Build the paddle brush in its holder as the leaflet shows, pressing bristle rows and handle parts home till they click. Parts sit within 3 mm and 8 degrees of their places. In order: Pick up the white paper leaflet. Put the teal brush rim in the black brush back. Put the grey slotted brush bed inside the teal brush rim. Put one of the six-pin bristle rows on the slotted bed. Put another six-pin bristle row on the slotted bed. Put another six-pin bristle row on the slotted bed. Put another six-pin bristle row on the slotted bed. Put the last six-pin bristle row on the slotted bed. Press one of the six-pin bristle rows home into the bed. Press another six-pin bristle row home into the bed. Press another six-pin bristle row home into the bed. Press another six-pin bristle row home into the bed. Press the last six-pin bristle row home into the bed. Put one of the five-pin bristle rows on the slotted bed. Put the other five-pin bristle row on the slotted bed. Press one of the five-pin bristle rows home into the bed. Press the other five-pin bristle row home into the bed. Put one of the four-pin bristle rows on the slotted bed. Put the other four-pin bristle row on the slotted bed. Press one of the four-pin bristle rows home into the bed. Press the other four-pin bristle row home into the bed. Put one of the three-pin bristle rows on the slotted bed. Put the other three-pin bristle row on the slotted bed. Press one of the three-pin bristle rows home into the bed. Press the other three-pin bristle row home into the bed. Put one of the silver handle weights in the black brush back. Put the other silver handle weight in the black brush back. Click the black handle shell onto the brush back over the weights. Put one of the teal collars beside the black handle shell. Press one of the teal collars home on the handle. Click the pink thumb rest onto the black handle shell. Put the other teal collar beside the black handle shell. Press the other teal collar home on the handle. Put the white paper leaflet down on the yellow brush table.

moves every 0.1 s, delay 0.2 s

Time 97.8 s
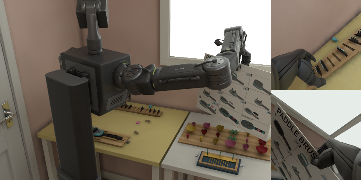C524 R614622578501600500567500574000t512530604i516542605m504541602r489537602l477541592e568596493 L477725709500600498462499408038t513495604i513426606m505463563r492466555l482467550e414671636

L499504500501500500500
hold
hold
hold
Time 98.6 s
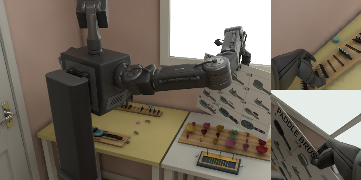C524 R614622578500600500567500574000t512530604i516542605m504541602r489537602l477541592e568596493 L479729712500600499462499408038t513495604i513426606m505463563r492466555l482467550e419671637

hold
L500506500501501500500
L500512500
L500518499
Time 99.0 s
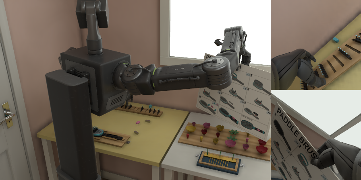C524 R614622578500600500567500574000t512530604i516542605m504541602r489537602l477541592e568596493 L479729712500600499462499408038t513495604i513426606m505463563r492466555l482467550e419671637

L500519499
L499514499
hold
L499502499
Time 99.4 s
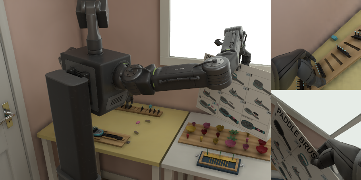C524 R614622578500600500567500574000t512530604i516542605m504541602r489537602l477541592e568596493 L479734712500600500461500408038t513495604i513426606m505463563r492466555l482467550e421671637

Lt500497500i500502500
Lt500492500i500507500
Lt500488500i500511500
Lt500494500i500507500
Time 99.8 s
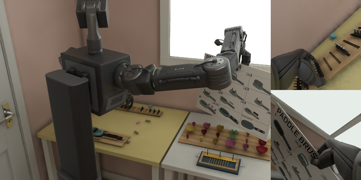C524 R614622578500600500567500574000t512530604i516542605m504541602r489537602l477541592e568596493 L479736712500600500461500408038t513495604i513426606m505463563r492466555l482467550e422671637

Lt500496500m500500499
Lt500490499i501509499m500500497r500500498l500500498
Lt501485498i502514498l501500498
Lt501486498m500500497r500500498
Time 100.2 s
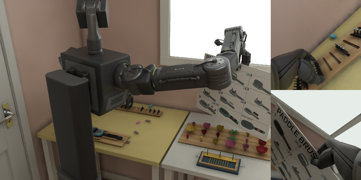C524 R614622578500600500567500574000t512530604i516542605m504541602r489537602l477541592e568596493 L479736712500600500461500408028t513488605i512432606m505463562r492466555l482467550e422671637

Lt501484497i501516497m500500497r500500498l501500498
Lr500500498
Lm500500497r500500498l500500498
Lr500500498l500500498
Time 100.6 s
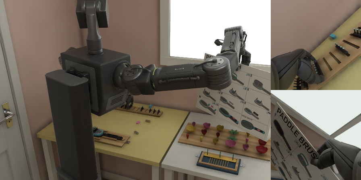C524 R614622578500600500567500574000t512530604i516542605m504541602r489537602l477541592e568596493 L479736712500600500461500408026t513487605i513433605m505463558r492466553l483467548e422671637

hold
Lm500500498r500500498l500500498
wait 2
Lm500499498r500499498l500499499
hold
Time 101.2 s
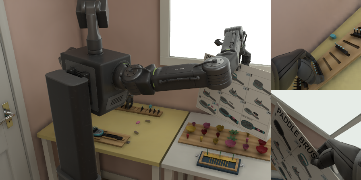C524 R614622578500600500567500574000t512530604i516542605m504541602r489537602l477541592e568596493 L479736712500600500461500408026t513487604i512434605m505463554r492466549l482467544e422671637

hold
L499495499
L498491499r499499499l500499499
L498486499
L498482499
L495472495
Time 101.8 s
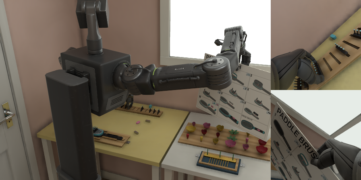C524 R614622578500600500567500574000t512530604i516542605m504541602r489537602l477541592e568596493 L480735712500600500461500408027t513487604i512434605m505462552r492465547l482466543e421671636

L491463489e474500500
L480466474
L469476459
L461488447
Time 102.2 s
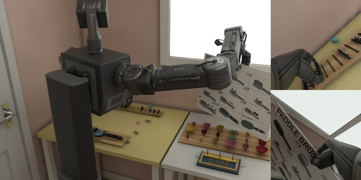C524 R614622578500600500567500574000t512530604i516542605m504541602r489537602l477541592e568596493 L479727711500600500461500408027t513487604i512434605m505462552r491464547l482465542e416671636

L457495442
L456499440
L456500440
R499498500 L457501440
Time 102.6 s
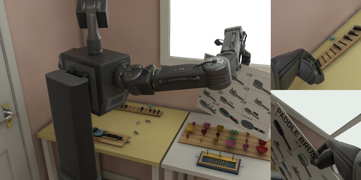C524 R614622578500600500567500574000t512530604i516542605m504541602r489537602l477541592e568596493 L468721696500600501461501408027t513487604i512434605m505462552r491464547l482465542e398674628

L457501441
L457501440
L456500440
L456500440e455475455
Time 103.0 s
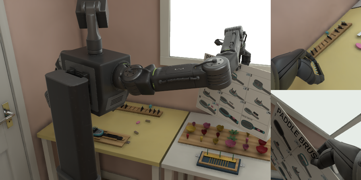C524 R614622578500600500567500574000t512530604i516542605m504541602r489537602l477541592e568596493 L454721677500600501461501408027t513487604i512434605m505462552r491464547l482465542e380672615

L456501441
L457501441
L457502441
L459506444
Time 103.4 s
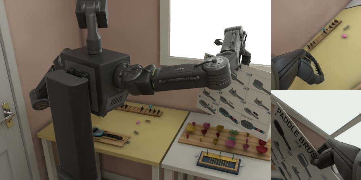C524 R614622578500600500567500574000t512530604i516542605m504541602r489537602l477541592e568595494 L441721658500600501461501408027t513487604i512434605m505462552r491464547l482465542e365665600

L463512450
L473519464
L483522479
L492518491
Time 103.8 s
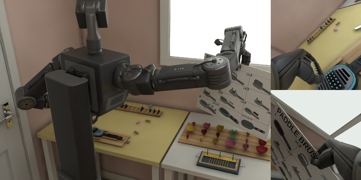C524 R614622578500600500567500574000t512530604i516542605m504541602r489537602l477541592e568595494 L428722639500600500461501408027t513487604i512434605m505462552r491464547l482465542e356655581

hold
hold
L499501499
hold
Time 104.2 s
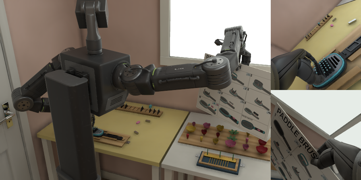C524 R614622578500600500567500574000t512530604i516542605m504541602r489537602l477541592e568595494 L424728634500600500461500408027t513487604i512434605m505462552r491464547l482465542e357654575

hold
hold
hold
hold
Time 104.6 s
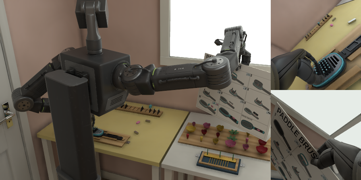C524 R614622578500600500567500574000t512530604i516542605m504541602r489537602l477541592e568595494 L424729634500600500461500408027t513487604i512434605m505462552r491464547l482465542e357654575

hold
hold
L499501500
L499503500
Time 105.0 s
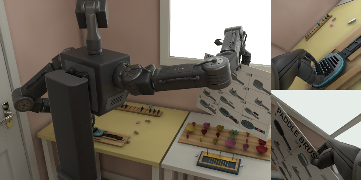C524 R614622578500600500567500574000t512530604i516542605m504541602r489537602l477541592e568595494 L424729634500600500461500408027t513487604i512434605m505462552r491464547l482465542e357654575

L500505500
L499507499
L499507499
L499507499
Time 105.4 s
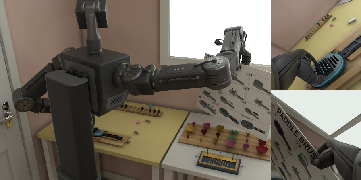C524 R614622578500600500567500574000t512530604i516542605m504541602r489537602l477541592e568595494 L424729634500600500461500408027t513487604i512434605m505462552r491464547l482465542e357654575

L499506500
hold
hold
Rt500515495r501498499
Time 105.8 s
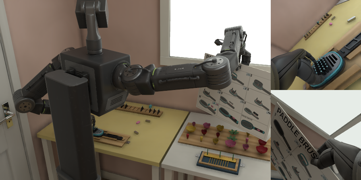C524 R614622578500600500567500574000t512530604i516542605m504541602r489537602l477541592e568595494 L424732634500600500461500408027t513487604i512434605m505462552r491464547l482465542e358656574

hold
hold
hold
hold
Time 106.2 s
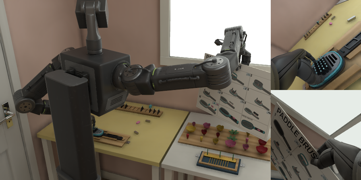C524 R614622578500600500567500574000t512530604i516542605m504541602r489538602l477541592e568595494 L424732634500600500461500408027t513487604i512434605m505462552r491464547l482465542e358656575

hold
hold
Lt500492499i501508499
Lt501500500i500501500
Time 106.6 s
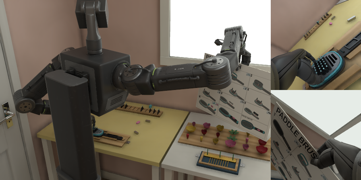C524 R614622578500600500567500574000t512530605i516542605m504541603r489538602l477541592e568595494 L424732634500600500461500408027t513487604i512433605m505462552r491464547l482465542e358656575

L499501500t500501500i500499500
Lt500501500i500498500
Lt500502500i500497500
Lt500503500i500497500
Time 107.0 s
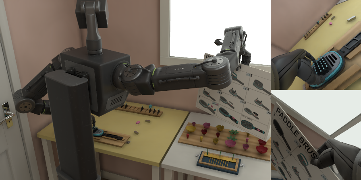C524 R614622578500600500567500574000t512530605i516542605m504541603r489538602l477541592e568595494 L424732634500600500461500408029t513489604i512433605m505462552r491464547l482465542e358656575

Lt500506500i500495500m500501504r500500502l500501503
Li500494500m500502506r500501503
Lt500503500i500497500m500501507r500502506l501502505
Li501500500m500500505l500500503
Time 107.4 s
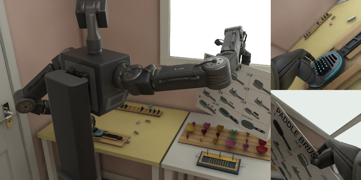C524 R614622578500600500567500574000t512530605i516542605m504541603r489538602l477541592e568595494 L424732634500600500461500408034t513492604i512429605m505462553r491464547l482465543e358656575

L498498499i500501500m500500504r500500503l500500503
L498494499t500499500i500501500r500500503
L499490499t500499500r500500502
L499485500r500500502l501500501e492491505
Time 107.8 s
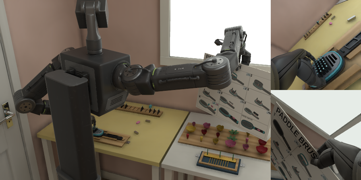C524 R614622578500600500567500574000t512530605i516542605m504541603r489538602l477541592e568595494 L424732634500600500461500408037t513495604i513426605m505464561r491466553l481466548e358656575

L501482507t500501500i500499500e492493513
L506480518e494498524
L513483534l500501501
L519489549
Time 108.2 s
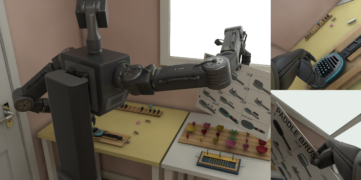C524 R614622578500600500567500574000t512530605i516542605m504541603r489538602l477541592e568595494 L424728634500600500461500408036t513494604i512427605m505464562r491466555l482466549e356654576

L523495560
L525498566
L526498568
L526498568
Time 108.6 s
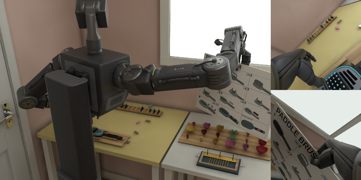C524 R614622578500600500567500574000t512530605i516542605m504541603r489538602l477541592e568595494 L430724648500600500461500408038t513495604i512426605m505464562r491466556l482467550e358658590

L526498567e530511556
L526498567
L526498567
L526498568
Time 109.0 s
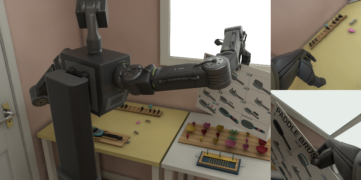C524 R614622578501600500567500574000t512530605i516542605m504541603r489538602l477541592e568595494 L439724670500600500461500408038t513495604i512426605m505464562r491466556l482467550e367664609

L527498567
L527498567
L527499566
L526499566501500499500
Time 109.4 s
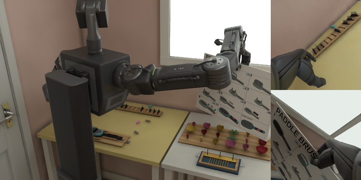C524 R614622578501600500567500574000t512530605i516542605m504541603r489538602l477541592e568595493 L447724693500600499461499408038t513495604i512426605m505464562r491466556l482467550e380666625

L523504557
L517512542
L510516524
L505513510
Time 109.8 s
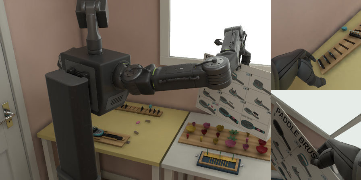C524 R614622578501600500567500574000t512530605i516542605m504541603r489538602l477541592e568595493 L456724714500600499461499408038t513495604i512426605m505464562r491466556l482467550e397666638

hold
hold
hold
hold
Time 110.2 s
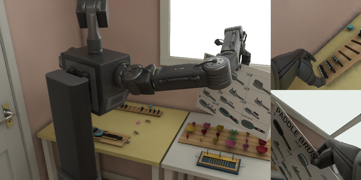C524 R614622578501600500567500574000t512530605i516542605m504541603r489538602l477541592e568595493 L459728721500600500461500408038t513495604i512426605m505464562r491466556l482467550e405666641

hold
hold
hold
hold
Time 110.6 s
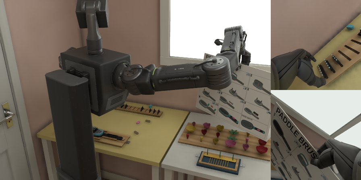C524 R614622578500600500567500574000t512530605i516542605m504541603r489538602l477541592e568595493 L459729721500600500461500408038t513495604i512426605m505464562r491466556l482467550e406666641

hold
hold
L498506500
L498513501
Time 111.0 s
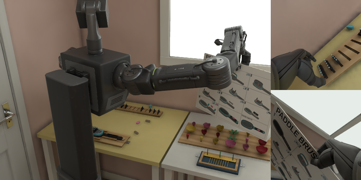C524 R614622578500600500567500574000t512530605i516542605m504541603r489538602l477541592e568595493 L459729721500600500461500408038t513495604i512426605m505464562r491466556l482467550e405666641

L498519501
L499520500
L499514500500500500500
L499507499
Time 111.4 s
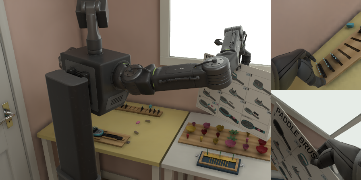C524 R614622578501600500567500574000t512530605i516542605m504541603r489538602l477541592e568595493 L459732721500600500461500408038t513495604i512426605m505464562r491466556l482467550e407666641

hold
Lt500497500i500503500
Lt500492500i500509500
Lt500488500i500512500
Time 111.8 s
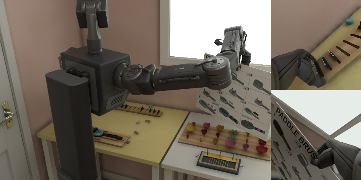C524 R614622578500600500567500574000t512530605i516542605m504541603r489538602l477541592e568595493 L459736721500600500461500408038t513495604i512426605m505464562r491466556l482467550e410667641

Lt500498500i500503500
Lt500494499i501506499m500500499r500500499l501500499
Lt501488498i502512498m500500497r500500497l501500498
Lt501485498i502514498
